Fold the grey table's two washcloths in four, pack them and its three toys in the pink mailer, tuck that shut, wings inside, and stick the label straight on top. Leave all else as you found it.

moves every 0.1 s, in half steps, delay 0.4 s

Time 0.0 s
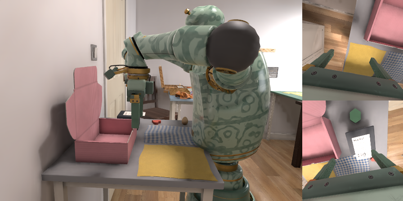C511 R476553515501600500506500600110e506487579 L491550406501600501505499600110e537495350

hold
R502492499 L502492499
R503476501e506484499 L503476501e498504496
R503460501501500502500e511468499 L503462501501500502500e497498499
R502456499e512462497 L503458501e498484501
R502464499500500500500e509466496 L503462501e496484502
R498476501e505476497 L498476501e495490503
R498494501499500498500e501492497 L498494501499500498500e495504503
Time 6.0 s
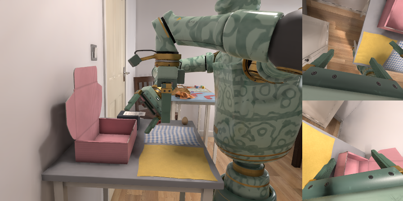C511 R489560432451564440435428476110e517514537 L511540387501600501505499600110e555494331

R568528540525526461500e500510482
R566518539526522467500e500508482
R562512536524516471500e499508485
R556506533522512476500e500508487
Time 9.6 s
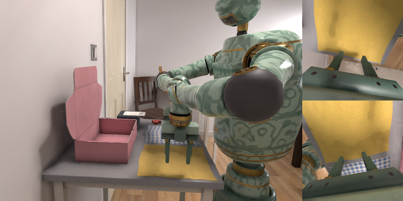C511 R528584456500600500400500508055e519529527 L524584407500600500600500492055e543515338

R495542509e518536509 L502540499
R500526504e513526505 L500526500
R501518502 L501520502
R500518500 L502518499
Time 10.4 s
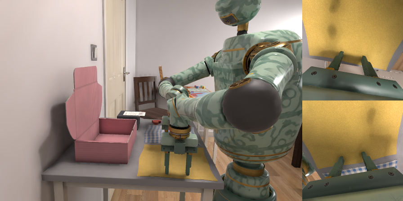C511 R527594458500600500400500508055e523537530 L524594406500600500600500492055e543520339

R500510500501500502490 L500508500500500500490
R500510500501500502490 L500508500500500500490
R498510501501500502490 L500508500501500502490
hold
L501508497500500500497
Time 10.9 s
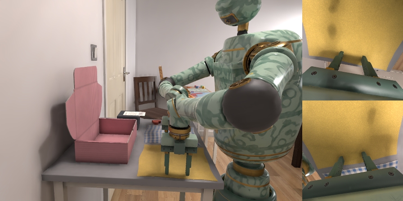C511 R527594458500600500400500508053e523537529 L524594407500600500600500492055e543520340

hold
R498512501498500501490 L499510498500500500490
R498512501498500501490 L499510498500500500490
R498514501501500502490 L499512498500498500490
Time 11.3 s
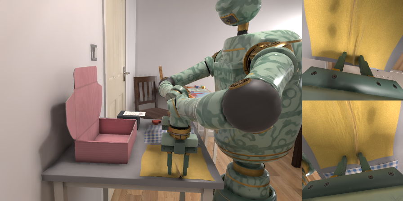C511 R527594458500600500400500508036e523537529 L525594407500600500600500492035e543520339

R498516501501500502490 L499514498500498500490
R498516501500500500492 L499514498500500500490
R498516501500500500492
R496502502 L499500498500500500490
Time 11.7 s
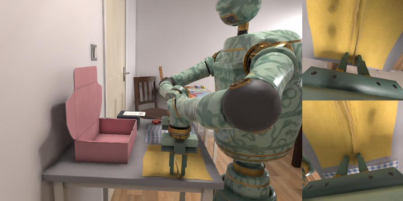C511 R527594458500600500400500508026e523537529 L525594407500600500600500492026e543520340

R499476503501500502495 L499474498500500500491
R501464502 L500462500
R503476501 L503476501501500502495
hold
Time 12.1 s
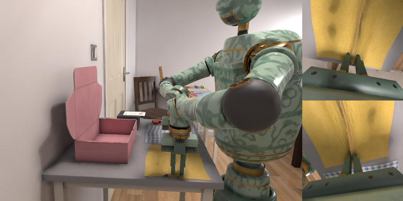C511 R527594458500600500400500508008e523537529 L525594407500600500600500492017e543520340

hold
hold
hold
R512464501499500485500 L513462500499500485500
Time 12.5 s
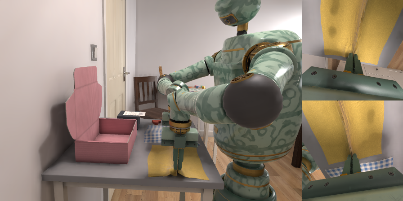C511 R527589458500600500400500508003e521533529 L525589407500600500600500492003e543518339

R522430500499500470500 L526428498498500468500
R529422499498498463500e486458503 L532420498497498462500
R533426499499496461500e490466503 L537424498496498460500
R536428500498496459500e492468502 L540430496496498460500
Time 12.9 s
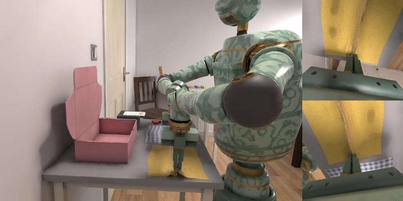C511 R527588458502600500400502508003e520531530 L525588406502600500600498492003e543516339

R534434501497496462500e492472502 L538434497497496462500
R521462501498496479500e496486502 L524460499498498477500
R504490503501498493500 L506490499
R486522503501500497500 L487522500
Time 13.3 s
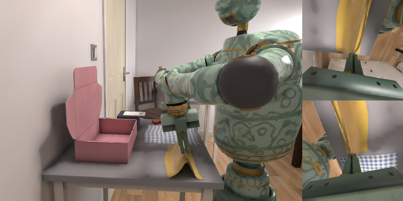C511 R533573458525597499403525506003e518524530 L531573406525597499597475493003e540509339

R468546502 L469544500
R453552503501500506500 L453550500500500504500
R444550505502500513500 L445550502501500511500
R442548504501500515500 L442546504501500515500
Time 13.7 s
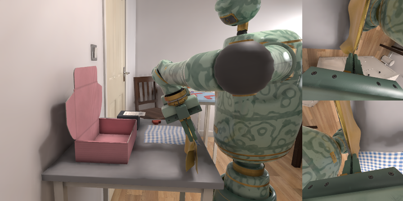C511 R536565458542591498409542504003e517521530 L535565406542591498591458495003e538506341

R439546503500500518500 L439544503500500518500
R437544504501500520500 L439544503501500520500
R440542505502500521500e508528494 L442540504502500521500
R442542504502500521500 L444540503502500521500
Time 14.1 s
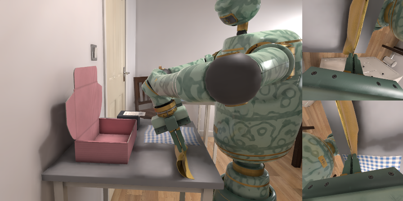C511 R526576458538592498408538504003e519527529 L525576406538592498592462495003e535511344

R445538502502500521500 L445538502502500521500
R459526502502502521500 L458526500502500521500
R474512502501502520517 L476510501501500520517
R483504502501500520500 L483502502501498520500
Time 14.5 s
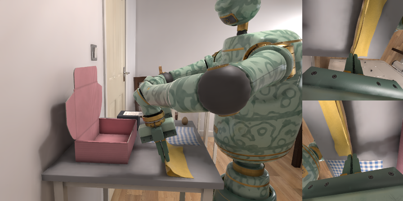C511 R513585459525597499403525504003e521532528 L512585407525597499597475495003e533517347

R483500502501500520500 L482500500500500518500
R471494501501500515500 L472494502501500515500
R465484501501500511500 L465484501502500513500
R489460501499502507500 L485460501502502508500
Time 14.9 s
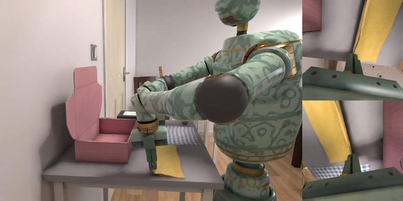C511 R505590459513599500401513505003e521534528 L504590407513599499599487495003e533519347

R522440496499508503500 L509440505501508502500
R557450481496530502500 L511450517504532498500
R579476466492554502500e495484494 L501476530508556498500
R581494456492566502500e498494481 L501494539508566498500
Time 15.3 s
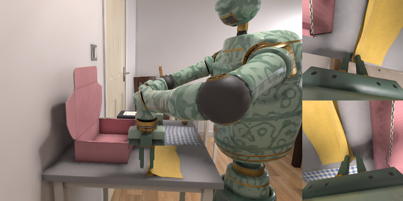C511 R499589460501600500400501505020e521533528 L498588407501600500600499495020e534519347

R573502453492568502513e496494469 L508500543507566496513
R556504455490568503500e496494464 L506502544506566495500
R539506457491568504524e499494461 L502506541506566495524
R526508458494566505500e500492455 L502510541505566493500
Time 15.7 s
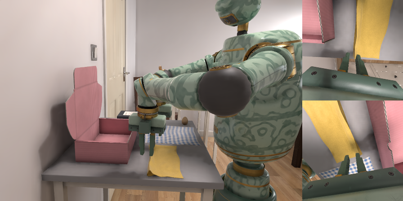C511 R510579456498600497404499528020e519527529 L499579411501600503596500471020e533515346

R520508459494566505512e500492451 L507510541505566493512
R510510462495566507500e502492450 L512510539505566493500
R503510465495566507512 L518510533505566491513
R498510468497568508500 L523510529503566492500
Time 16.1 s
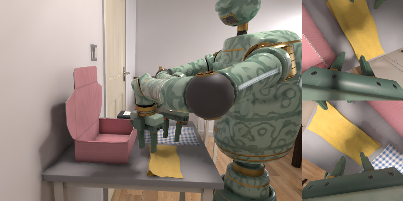C511 R523581444491599494435499576045e518524518 L500580421508599507565500424045e527520355

R496510473499562507500 L524510526501562493500
R497506484498538505500 L517508516500538496500
L505502506499512498500
hold
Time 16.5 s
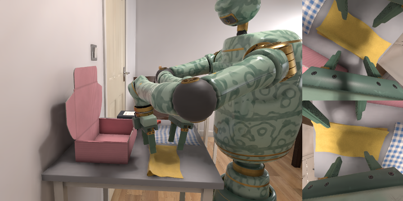C511 R524583437484599496475500597069e518523509 L502582429517598504525500403070e523523361

R503500501500500500500
R502500499
hold
R500502500 L502502499
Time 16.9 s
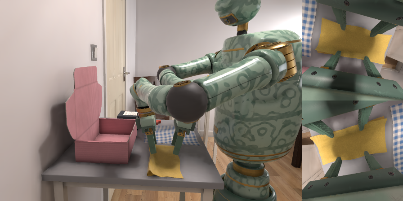C511 R523584433479598501505500600069e519520502 L505584432521598499495500400070e520525366

R496522500500498500500 L504522505500498500500
R492540497 L508540507
R495538498 L505538506
R497526499 L502526504
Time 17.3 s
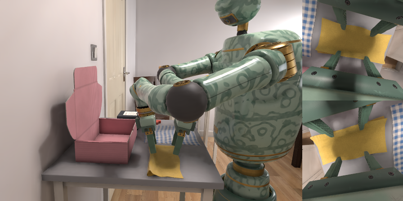C511 R523584433479598501505500600069e520520502 L505584432521598499495500400070e520524367

R500518500 L500520500
R501516502 L502518499
hold
hold
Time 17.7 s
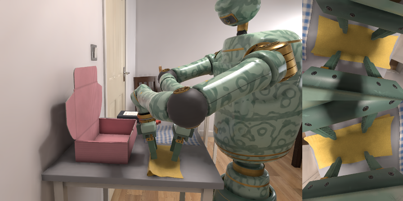C511 R522591433479598501504499600069e521525502 L506591433521598499496500400070e521529368

R500510500499500498500
hold
hold
R500510500500500500490 L502506499500498500490
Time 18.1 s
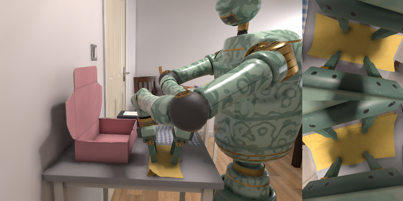C511 R522593433479598501504499600069e521526502 L506593433521598499496500400070e522531368

R501510502500500500490 L500508500500498500490
R501510502500500500492 L500508500499500498490
L501508497499500498492
L501508497
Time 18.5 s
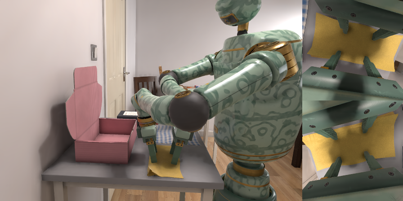C511 R522593433479598501504499600069e521526502 L506593433521598499496500400070e522531368

hold
R500510500499500498490 L501508497498500501490
R500512500499500498490 L501510497498500501490
R499514503500500500490e504516505 L501510497499500498490
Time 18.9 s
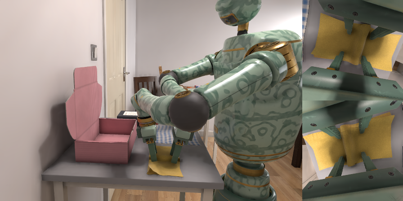C511 R522593433479598501504499600052e521526501 L506593434521598500497500400052e522531368

R498514501500500500490 L501512497499500498490
R498516501500500500490 L501514497499500498490
R500516500500500500490 L501514497500500500490
R500518500500500500490 L501516497500500500490
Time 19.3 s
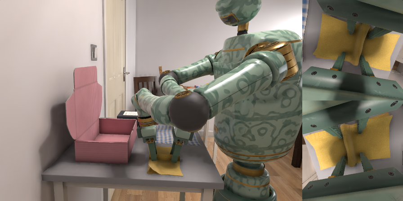C511 R522593433479598501503500600043e521527502 L506593434520598499496500400042e522531368

R501518502499500498490 L501516497499500498490
R499514503499502498490 L500512496497500499491
R499494503501502497492 L502492495497500499492
R501474502502500499493 L502470495499500498495
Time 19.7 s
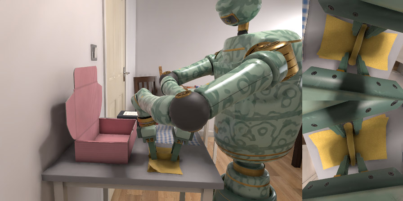C511 R522593433479598501503500600024e522528502 L506593434520598500496501400024e522531368

R502472499 L500470500
hold
hold
hold
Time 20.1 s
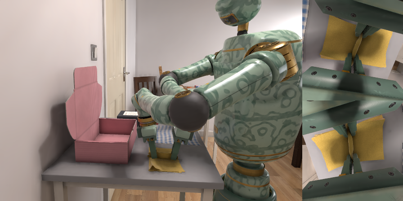C511 R522592433480598501504499600006e521526502 L506592433521598499496500400005e522529367

R500464500 L502462499500500500490
R500426500 L502424499
R499412503 L502412499
R495416504500496500500 L500416500500498500500
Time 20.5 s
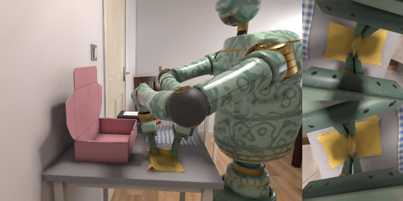C511 R522589433479598501504500600006e521524502 L506589434521598499496500400005e521528367

R488420512500482500500e488456521 L493418499499482498500
R484426521500464500500e489474537 L485424496499464498500
R475428530500448500500e489482550 L480426496500448500500
R467432534503438501500e491492555 L478430495500438500500
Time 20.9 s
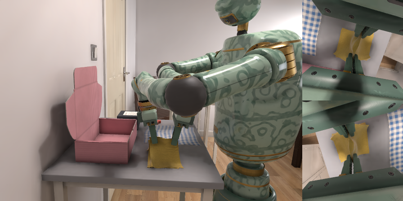C511 R522576433479598501504500600006e518515502 L506576433521598500497500400004e519519366

R461438535503436501500 L475438494500436500500
R452446534500436500500 L471444494500436500500
R438456532502436504500 L462454499503436501500
R425466532505436506500e501526530 L450464502504436505500
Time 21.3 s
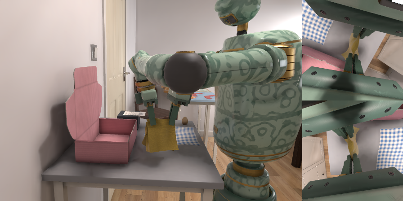C511 R518559437480598495478500598006e516507510 L503559433520598505522500402004e519507363

R408478529506438508500e503538516 L437478504504438509500
R396490528505438511500 L427488505505438511500
R392498526506440513500 L424496508505440511500
R389500523506442513490 L425500510503442512500
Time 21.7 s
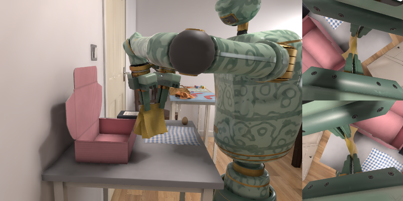C511 R505545445484598486429499571006e515510523 L495545432514598516571501429004e521496360

R391504518505448515500 L425504510505448515500
R396510515504456522500 L422508509505456520500
R405514511506474530500 L419514508504474527500
R412520507505494538500 L419520506504492536500
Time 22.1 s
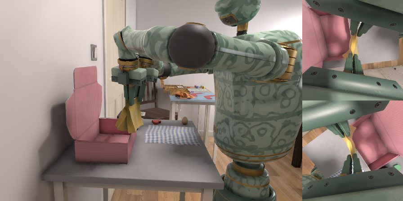C511 R482543452485597482405491531006e516517522 L478543433498598522595509469004e519495363

R418526505503500543500 L420528505502500541500
R426534503502500541500 L426536503501500539500
R445546502500500527500 L445548502502500526500e498536505
R464558500499502512500 L468558502
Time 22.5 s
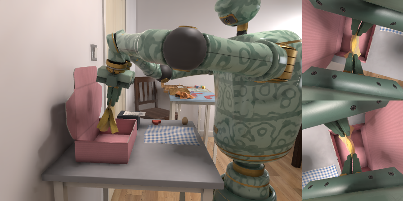C511 R460546455474595480403475504005e517521517 L461546435476595522597525495004e517499366

R478564500 L481564502
R490566498 L491568500499502503500
R505566497 L504568498
R519564498500500500500 L520568499498500501500
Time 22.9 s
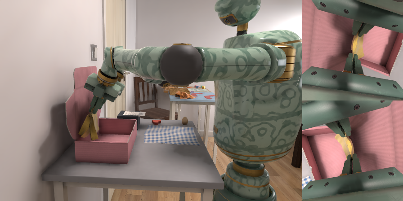C511 R446555455454587481411454504005e519526516 L446555436456587523589546497004e516507368

R532562498499500489500 L535564499497500490500
R546558498499500480500 L547560497498502479500
R555552498498500474500 L556554497498502472500
R559548498498500468500 L563548496499500470500
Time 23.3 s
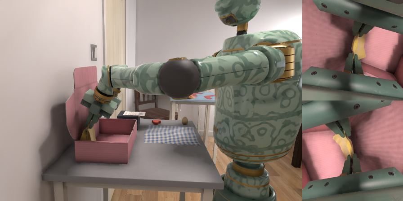C511 R444570455453587482412453504005e521533516 L445569436456586523588546496004e517515369

R562544499499500467500 L563544496498500468500
R559536498500498469500 L558536496498500468500
R542524500499498471500 L543524497499500471500
R524512499498500474526 L524512499499500476526
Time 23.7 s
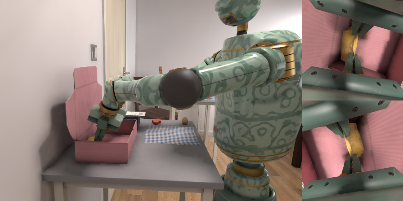C511 R453581455465592481406465505005e523538516 L454581436468592522594534495004e517518369

R518504500499500476500 L518504500498500477500
R517498498500500478522 L518500500498502477523
R517494498499500480500 L518496500499502480500
R517492498499500485500 L517490498499500485500
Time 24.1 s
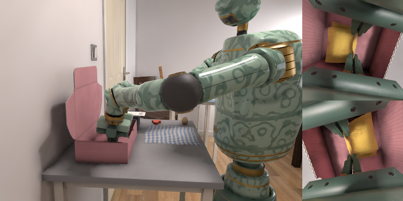C511 R465589454487597480401488504005e525540514 L466589435490597522599512495004e518520369

R511482499 L511482499
R505476502 L505476502
R503484501 L503482501e497484499
hold
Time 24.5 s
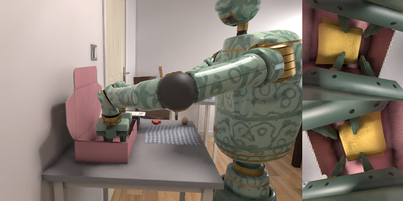C511 R469590454505598479400507505044e523536509 L470589435508598521600493495044e516519374

R502498499
hold
hold
hold
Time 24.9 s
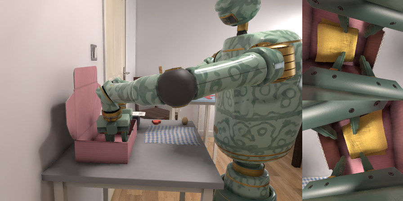C511 R470586454507598479400508505044e523535510 L471586435509597520600492495044e515517373

hold
R498460501 L500466500
R499420503 L498432501
R509408514 L501420502
R520420528502500499500 L508426507
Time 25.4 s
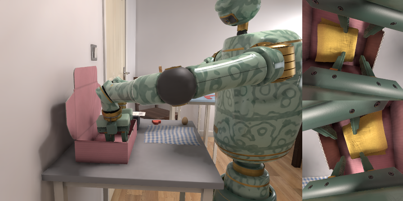C511 R470586454507598479400508505044e523535510 L471586435509597520600492495044e515517373

R543452557504500500500 L532446524497500499500
R569482582507502501500 L560468540494502501500
R583498593507502501500 L576484550491502504500
R585500592509500500500 L580494554491502504500
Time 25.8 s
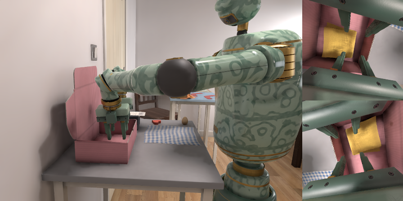C511 R471570456507598479400508505044e520530516 L471572435509597521600492495044e515508371

R584502590509500500500 L580500554493502504500
R582504591509500500500 L579502553493502504500
R581510594508500498500e546500598 L582508554492502502500
R580516592508500498504e555504591 L580512554492500502504
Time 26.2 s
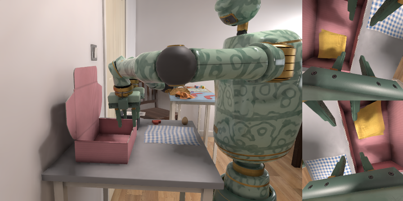C511 R483566471504598483400505506044e523534534 L482566443507598516600493495044e514504372

R578528591509500500500e564508587 L575524553493500504500
R574540588509500500504e576514579 L573536549493502504504
R573548587509502500500e587518573 L571546545493502504500
R570552584509502500503 L568550545495502503504
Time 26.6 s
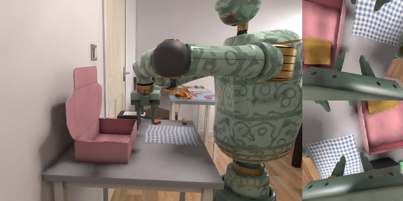C511 R503567493502599490400503507044e534535563 L502567456505599510600496494044e511501383

R570554584507500501500 L567552545495502503500
R565548578507500501500 L560548542493502504500
R542528549505500502500 L539528525
hold
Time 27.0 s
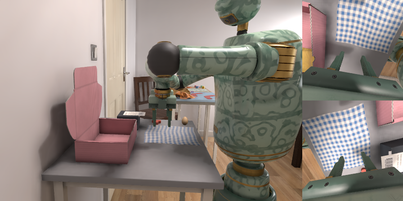C511 R518575511501600495400501507052e548538576 L516574466502600504600498493051e509503394

R500500500502500499500
R499500498
R502504499 L501502502
R500528496 L497524499
